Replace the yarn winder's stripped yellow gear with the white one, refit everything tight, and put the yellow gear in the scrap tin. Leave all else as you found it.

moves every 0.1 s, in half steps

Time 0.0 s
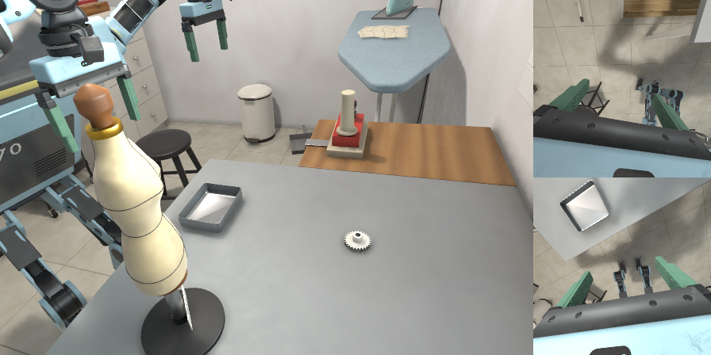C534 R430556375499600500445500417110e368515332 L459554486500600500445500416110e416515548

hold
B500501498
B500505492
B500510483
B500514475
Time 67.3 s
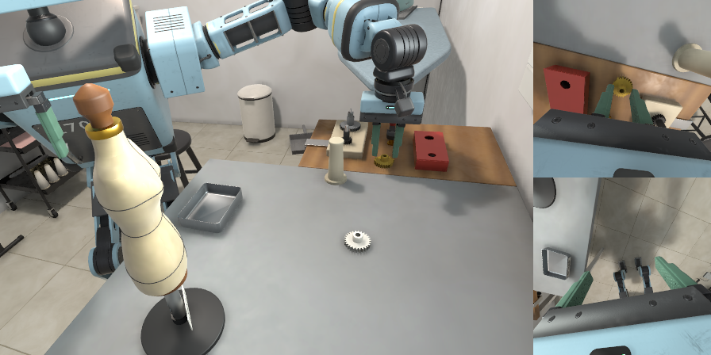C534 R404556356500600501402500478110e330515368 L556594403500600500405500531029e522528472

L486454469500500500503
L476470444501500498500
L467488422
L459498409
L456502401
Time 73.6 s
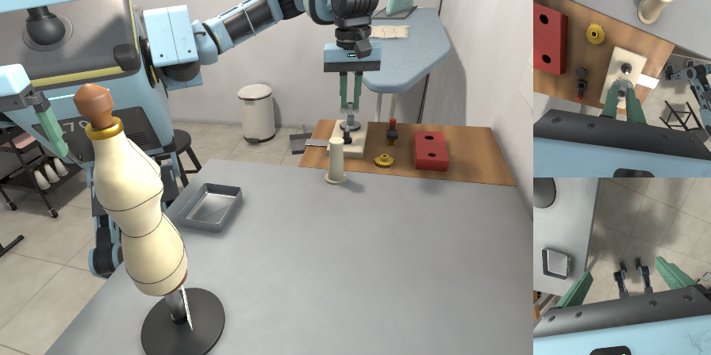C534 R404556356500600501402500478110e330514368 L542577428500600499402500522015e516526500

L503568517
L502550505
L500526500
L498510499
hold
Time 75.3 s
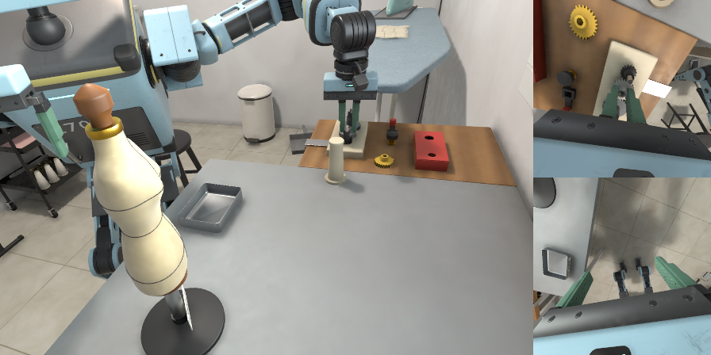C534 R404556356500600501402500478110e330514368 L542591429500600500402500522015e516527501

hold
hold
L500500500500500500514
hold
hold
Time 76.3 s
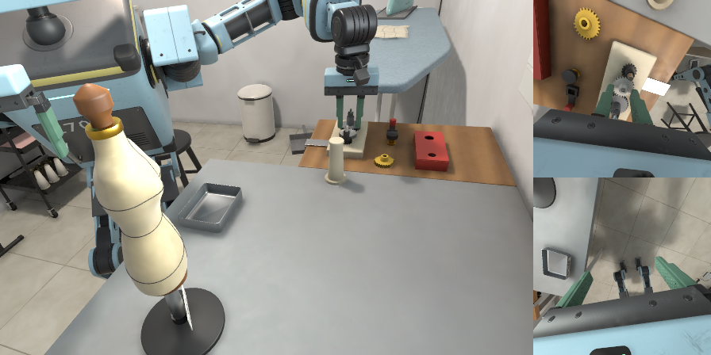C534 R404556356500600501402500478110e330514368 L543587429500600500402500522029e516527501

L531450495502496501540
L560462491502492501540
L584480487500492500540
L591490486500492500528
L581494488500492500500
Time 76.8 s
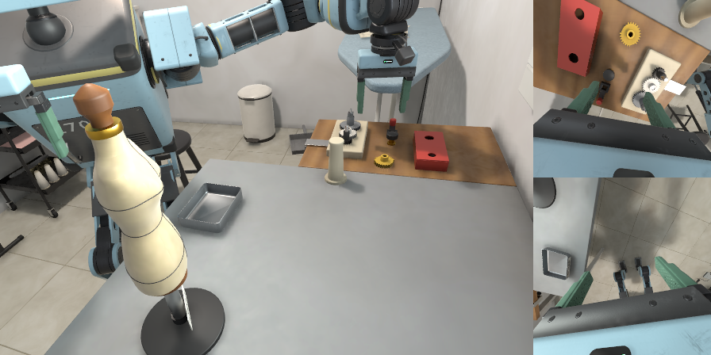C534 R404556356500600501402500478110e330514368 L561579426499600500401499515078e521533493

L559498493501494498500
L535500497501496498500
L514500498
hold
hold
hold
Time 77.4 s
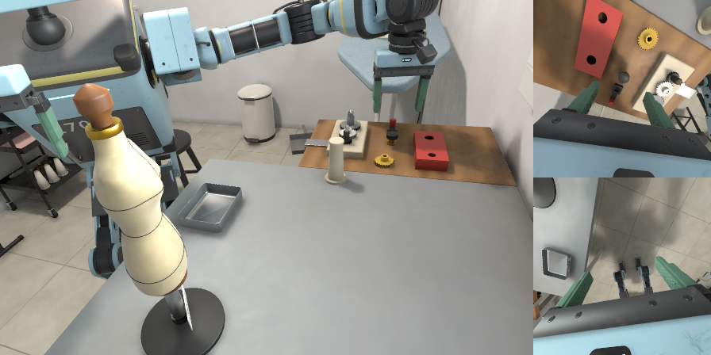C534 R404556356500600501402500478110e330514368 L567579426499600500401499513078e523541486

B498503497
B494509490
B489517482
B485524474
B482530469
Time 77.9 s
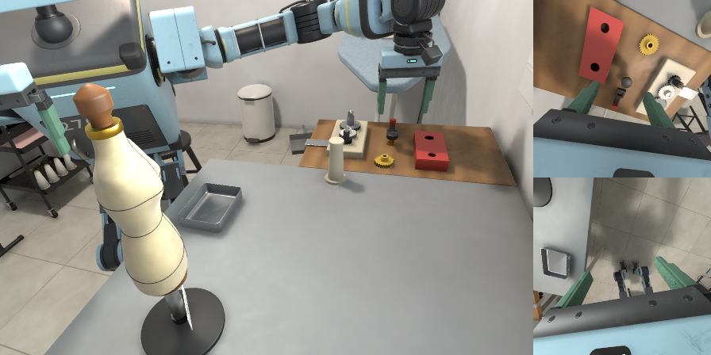C534 R403556360500600501401500483110e330514376 L570579422500600500402500517078e529541485

B480533465
B480532465
B481530468
B484526472
B488519479
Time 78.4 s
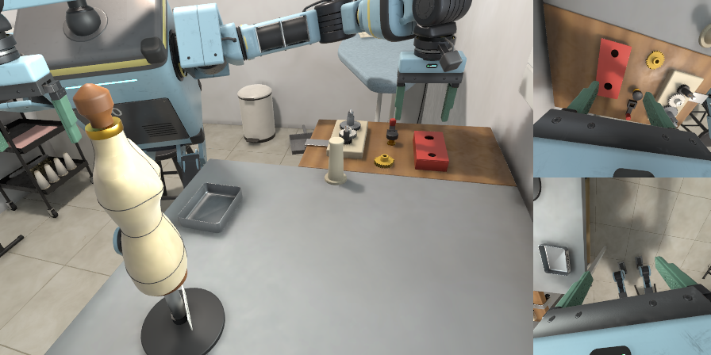C534 R403556371500600501400500495110e332514395 L576579412500600500404500529078e543541479

B493512487
hold
hold
hold
hold
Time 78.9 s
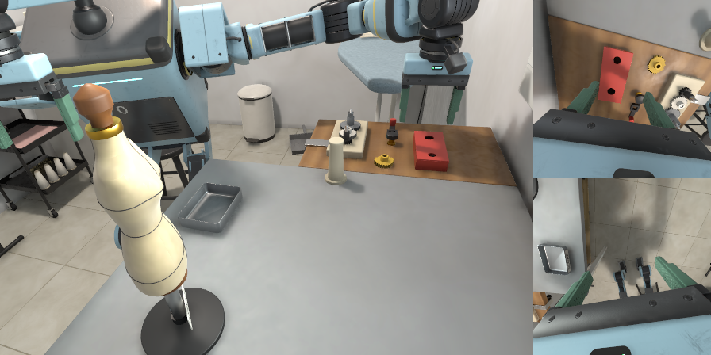C534 R403556373500600501400500497110e333514399 L577579409500600500405500532078e545541478

L502500501
hold
hold
L508502493e500512491
L516506490e501520479
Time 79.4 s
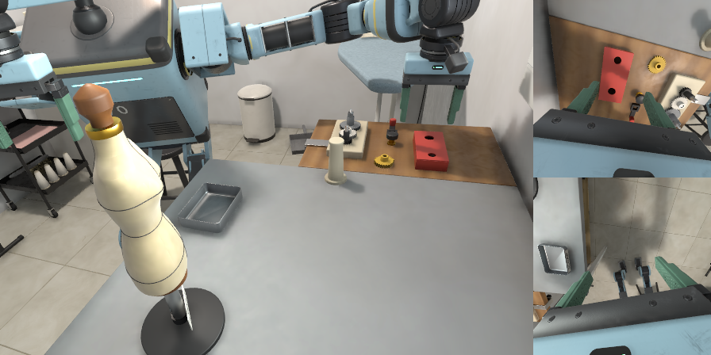C534 R403556373500600501400500497110e333514399 L577579409500600500405500532078e546542477

L520510492e501508480
L517508493
L512502493
hold
L501500498
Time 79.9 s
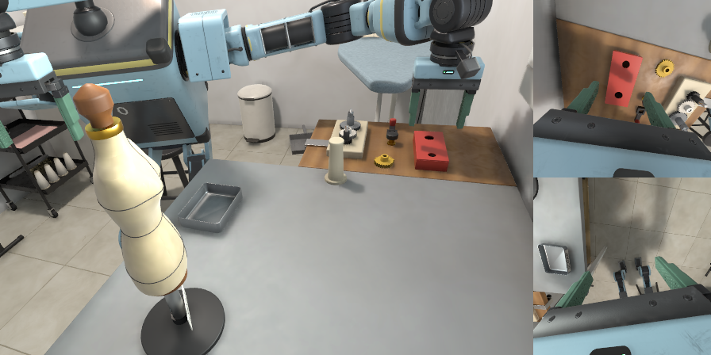C534 R403556373500600501400500497110e333515399 L581580407500600500405500532078e545540473

hold
hold
L499508502
L501518503e503518504
L501532503e501516512
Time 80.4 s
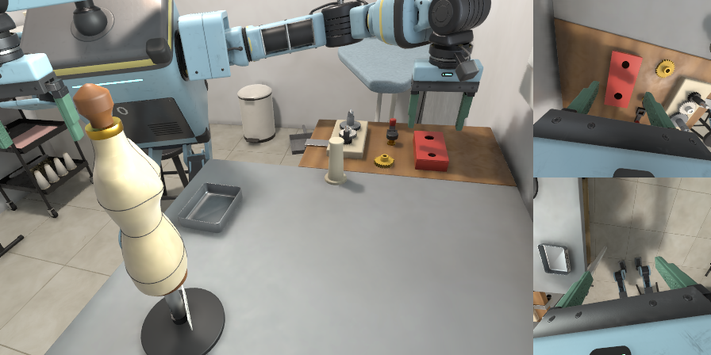C534 R403556373500600501400500497110e333515399 L581582407500600500405500532078e546543474

L500544504
L501550507500498500500
L501550507
L500540504
L499528502
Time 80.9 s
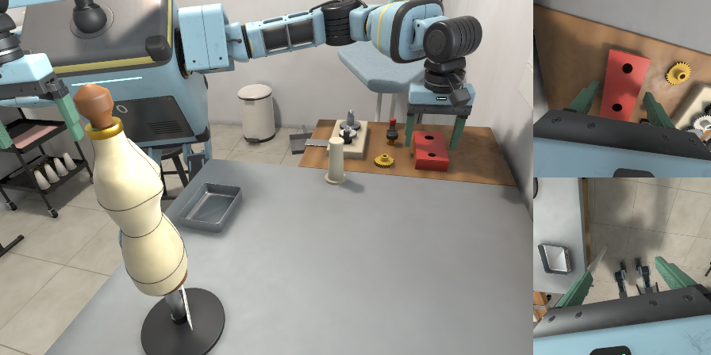C534 R403556373500600501400500497110e333514399 L581594409500600500405500531078e546541477

L500516500
hold
hold
L500500500500500500476
hold
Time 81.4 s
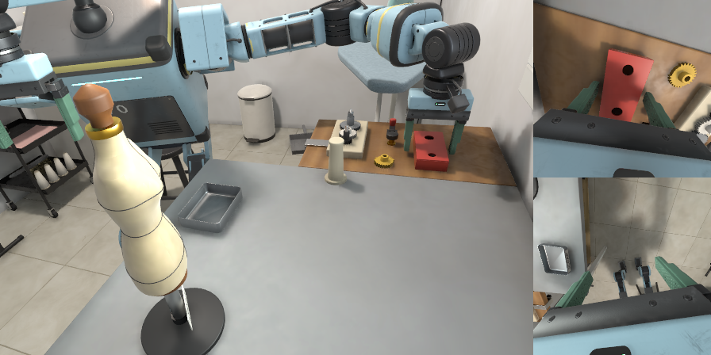C534 R403556373500600501400500497110e333514399 L581596409500600500405500531073e546541477

hold
hold
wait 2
L500490500
L500478500
L494458504500502500500
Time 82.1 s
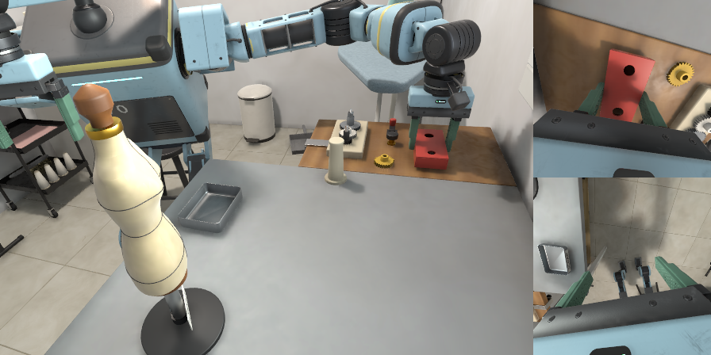C534 R403556373500600501400500497110e333514399 L581594409500600500405500531059e546541477

L483444507500504500500
L464434516500506500500e490454531
L443434526500510500500e486444544
L433436532500512500500
L431438533499512502500
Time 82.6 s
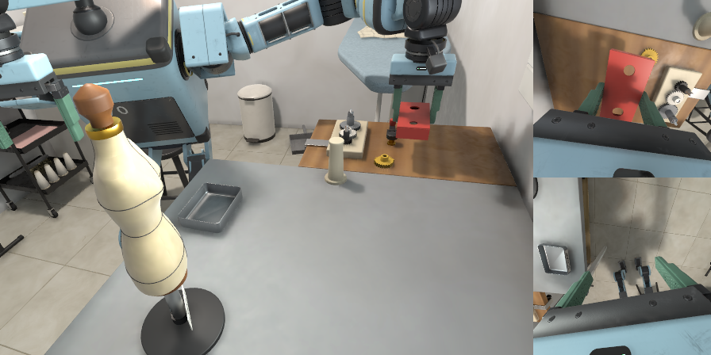C534 R403556373500600501400500497110e333515399 L570578414501600500407501537059e543529486

L431440533501514503500
L432440530501514503500
L440446527500510500500
L449456522500508500500
L464470516501508503500
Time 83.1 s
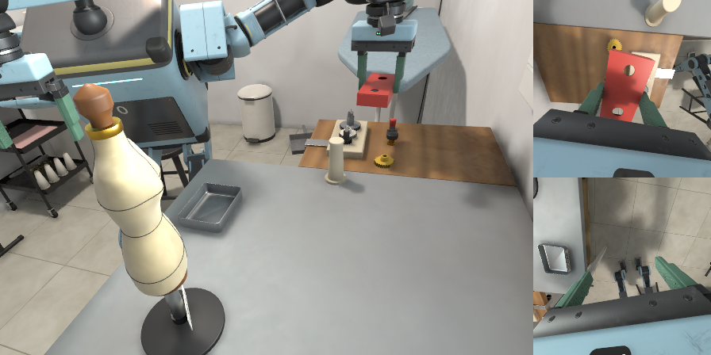C534 R403556373500600501400500497110e333515399 L553563421501600500412501547059e537519496

L480482510
L491492505
hold
hold
hold
B501498502
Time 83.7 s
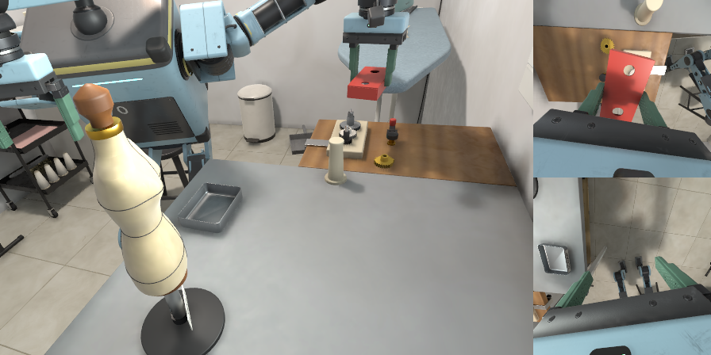C534 R403556373500600501400500497110e333515399 L551561423500600500413500549059e537518497

B505493507
B510485515
B514478523
B518472528
B520469531
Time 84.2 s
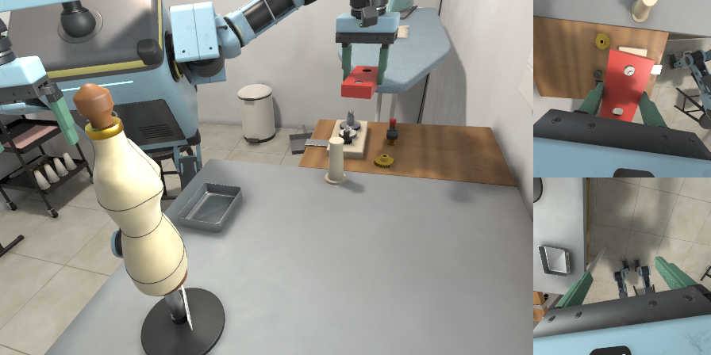C534 R403556367500600501400500491110e330514389 L547561427499600500410499543059e528518500

B521468533
B520469532
B518472529
B515477524
B511484517
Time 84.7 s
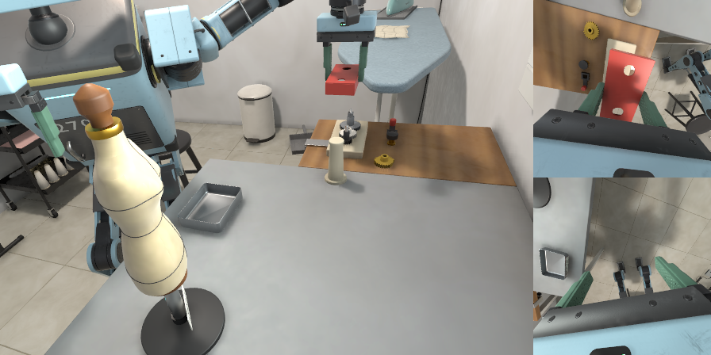C534 R402556357500600501402500480110e328514371 L538561432500600500406500533059e512518503

B506492509
hold
hold
hold
hold
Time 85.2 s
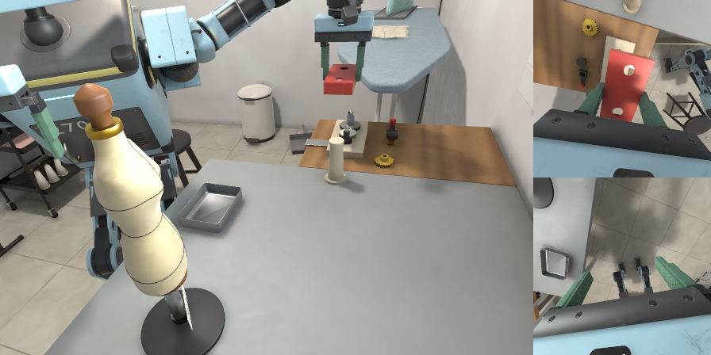C534 R403556356500600501402500478110e328515368 L538561433500600500405500531059e510518504

hold
hold
hold
L503510499
L508522497
L516544494
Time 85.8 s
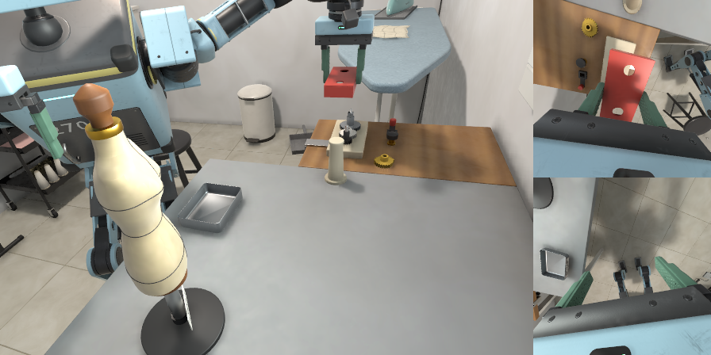C534 R402556356500600501402500478110e328514368 L538563433500600500405500531059e510519503

L521562492
L519572493498502499500
L511570496
L505556498
L500542500
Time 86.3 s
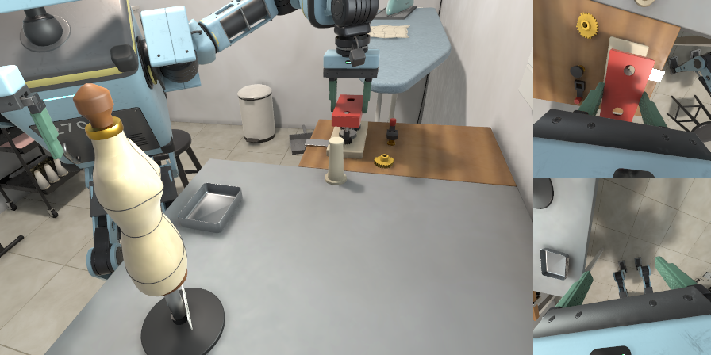C534 R402556356500600501402500478110e328515368 L542580431500600499405500532059e513523502

L500532500
L500524500
L500512500
hold
hold
hold
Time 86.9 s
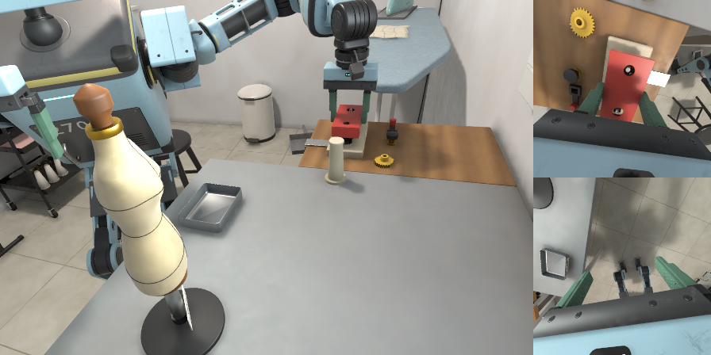C534 R402556356500600501402500478110e328514368 L542586431500600499405500532059e513524502

L500504500
L502508501
L502512501502500501500
L500512500
L500512500
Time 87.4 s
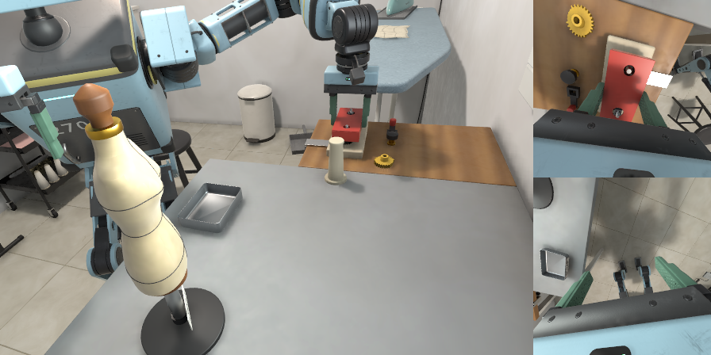C534 R402556356500600501402500478110e328515368 L543588431500600500405500532059e513525502

L499510502
L499510502
L500512500
L500510500
L500506500
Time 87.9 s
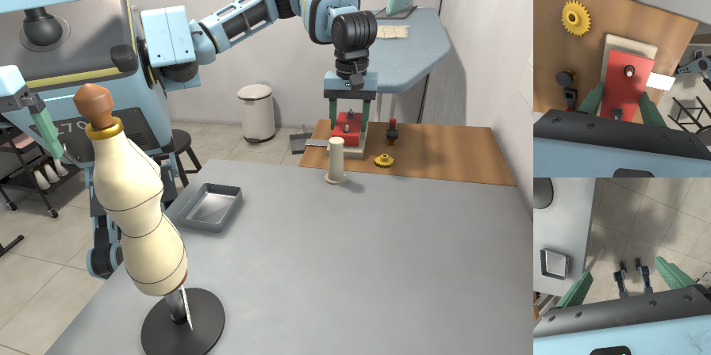C534 R402556356500600501402500478110e328515368 L543591432500600500405500532059e514525502

hold
hold
L500500500500500500516
hold
hold
hold
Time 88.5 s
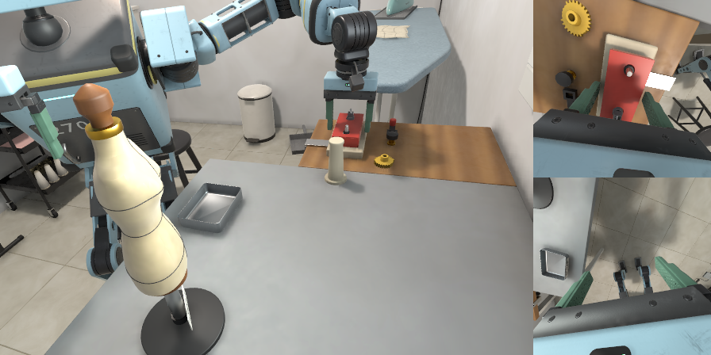C534 R402556356500600501402500478110e328514368 L543591432500600500405500532075e514525502

L500498500
L500488500
L500474500
L504454500
L511440501501500498465
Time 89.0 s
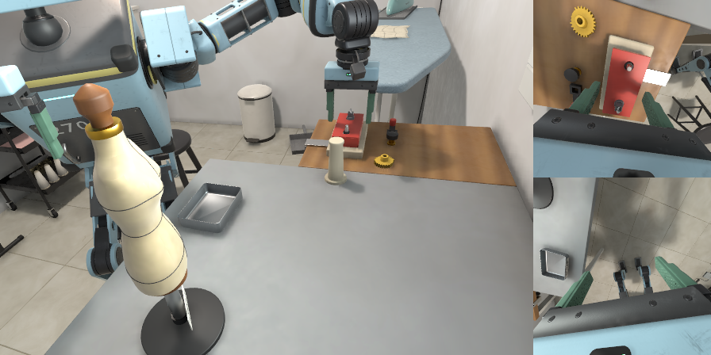C534 R402556356500600501402500478110e328515368 L543584432500600500405500532075e513524502

L530444503
L550458506
L576478508
L591496510
L587514508
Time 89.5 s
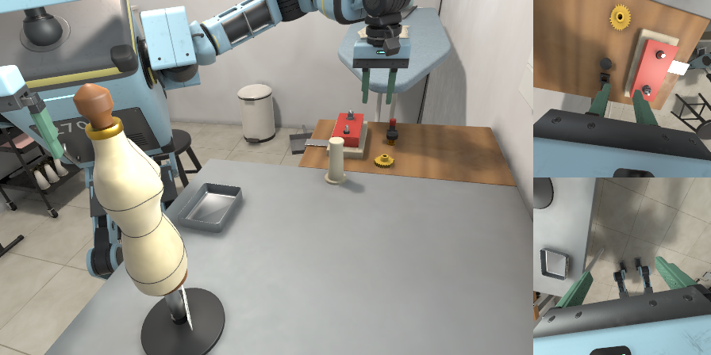C534 R402556356500600501402500478110e328514368 L560576434500600500405500532040e516527497

L575526510
L550544506
L527556504
L511548501
L503530499
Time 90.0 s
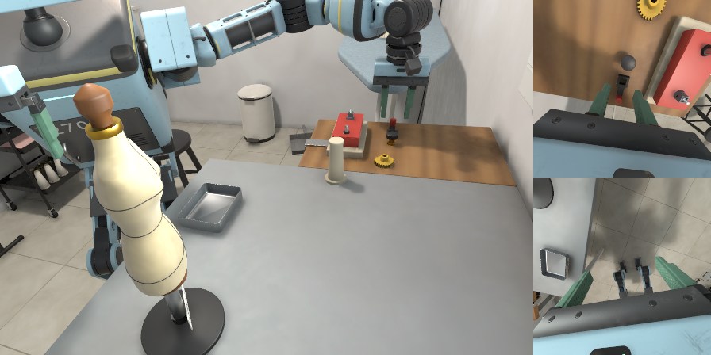C534 R402556356500600501402500478110e328515368 L570588435500600500405500532040e519534492

hold
L500504500
hold
hold
L500504500497498501500
L499510502495498502500
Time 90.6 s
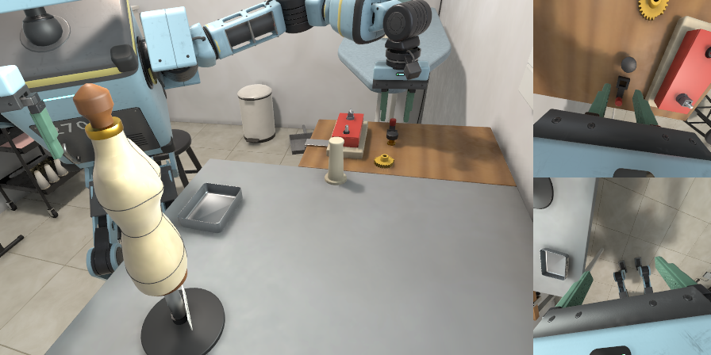C534 R402556356500600501402500478110e328514368 L570589435500600499405500531040e519534493

L497516501492500503500
L497522501492500503500
L498530499495500502500
L499534497
L499528497
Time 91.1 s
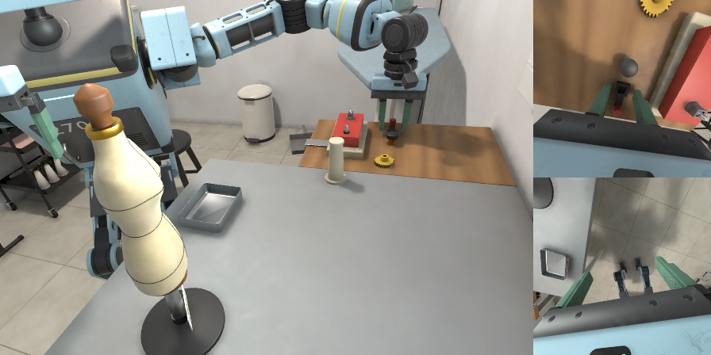C534 R402556356500600501402500478110e328515368 L570596434498600494405500531040e519534494

L498518499
hold
L500502500
hold
L500500500500500500478
L500500500
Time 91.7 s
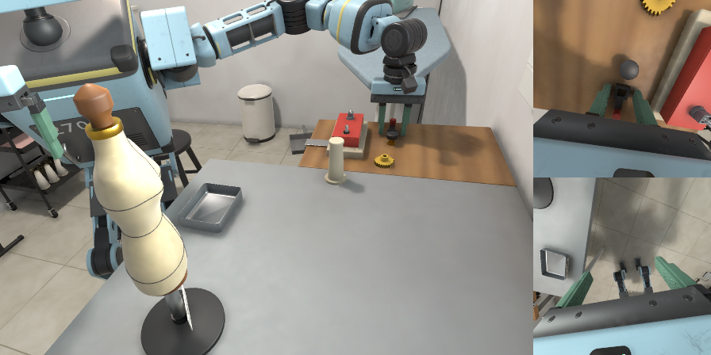C534 R402556356500600501402500478110e328514368 L570598434498600494405500531033e519534494

hold
hold
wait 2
L500490500
L497478501503500499500
L492460503508500497500
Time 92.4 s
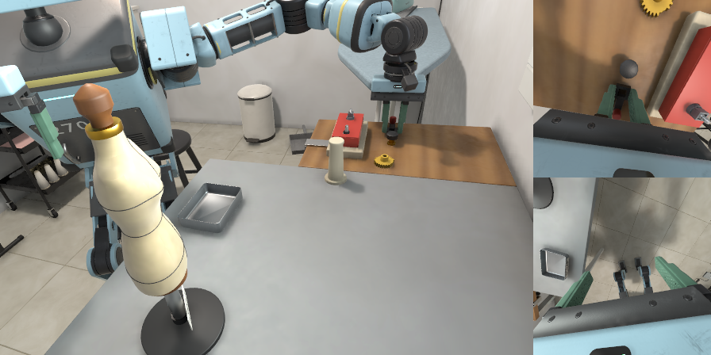C534 R402556356500600501402500478110e328515368 L570596435499600495405500531024e519534494

L480446506510500498500
L457436511
L438436514503498499500
L429440515
L428448512
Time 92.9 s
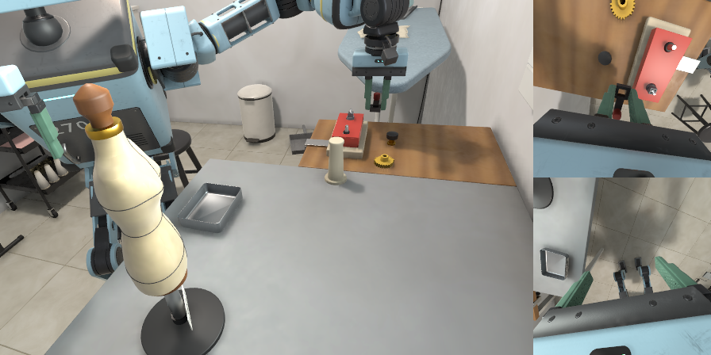C534 R402556356500600501402500478110e328514368 L557580437501600500405501530024e513524501

L438464510
L452482508
L468510507
L481532502499498502500
L491534500
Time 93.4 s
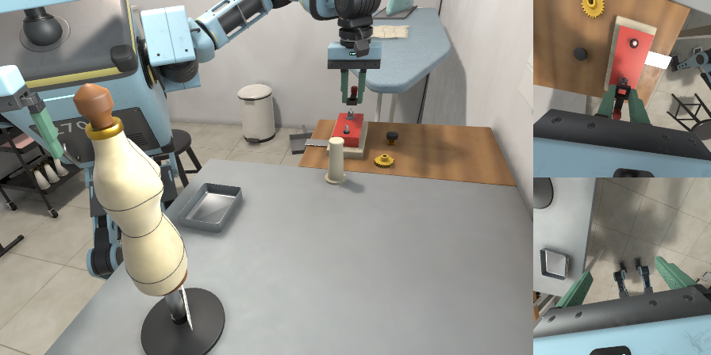C534 R402556356500600501402500478110e328515368 L545578439500600500405500530024e509519507

L497526501
L500514500
hold
hold
hold
L500502500
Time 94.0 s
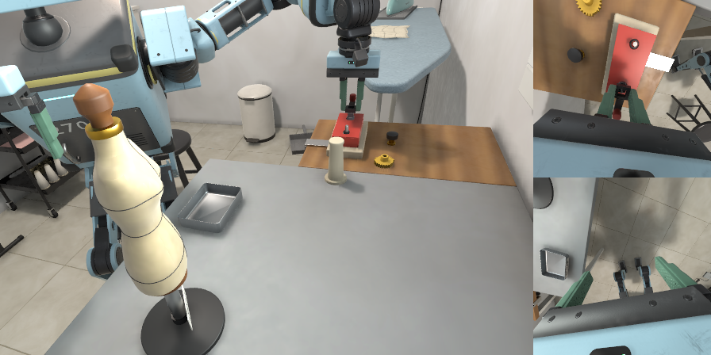C534 R402556356500600501402500478110e328514368 L545582439500600500404500530024e509520507

L500506500
L499512502
L499512502
L500510500
L500510500
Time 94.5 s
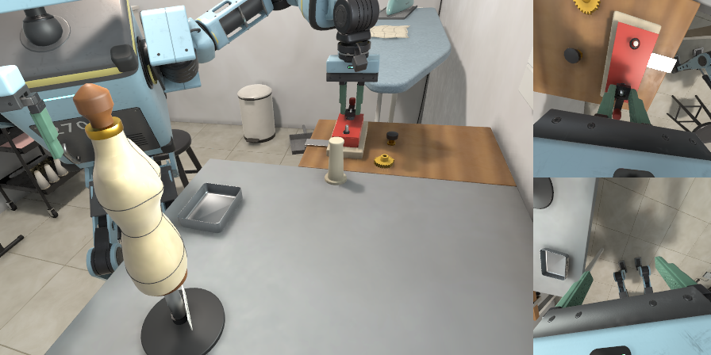C534 R402556356500600501402500478110e328514368 L545585439500600500404500530024e509520507

L500508500
hold
hold
L500500500500500500513
hold
hold
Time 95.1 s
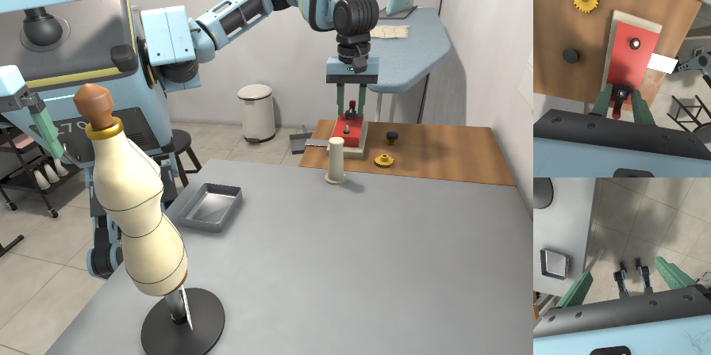C534 R402556356500600501402500478110e328515368 L545585439500600500404500530037e509520507

hold
L500496500
L500486500
L502470501
L503454499500496500500
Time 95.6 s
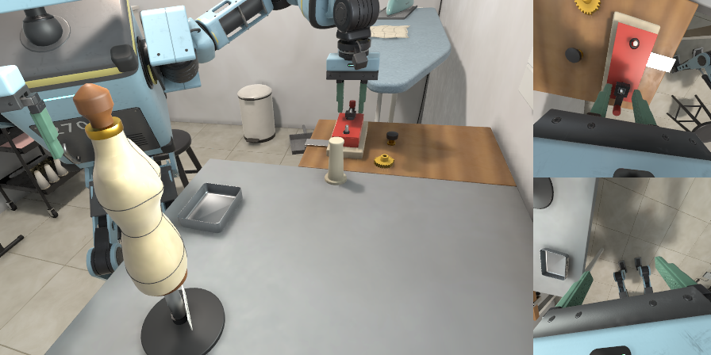C534 R402556356500600501402500478110e328515368 L545582439500600500404500529037e509520507

L506452496500490500503
L511464492500480500500
L518484486500464500500
L527506482502446501500
L533520478502436501500
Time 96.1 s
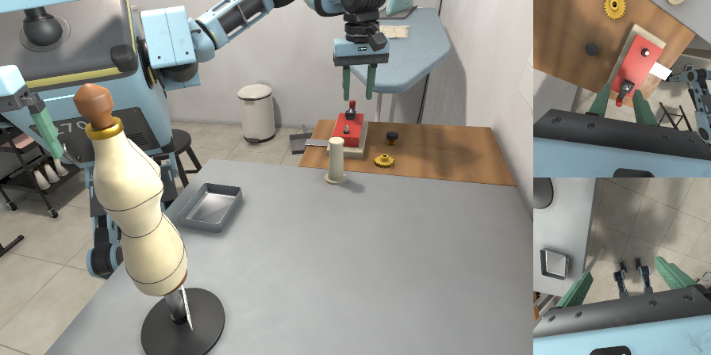C534 R402556356500600501402500478110e328514368 L549575437500600500400500503040e510519503

L536526475501428498500
L536526475501424498500
L537526473501424498500
L537526473499424497500
L537528473498424499500
